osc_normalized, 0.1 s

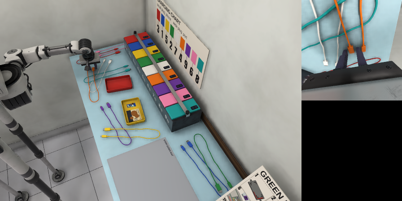R 647 280 817, 11 28 -95, -94 34 -1, 27. Base. Camera 372 -816 1799, 34 53 -78, 84 -55 -1

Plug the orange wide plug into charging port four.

[0.000, 0.001, -0.002, 0.000, 0.000, 0.000, 0.99, 0.000, 0.000, 0.000]
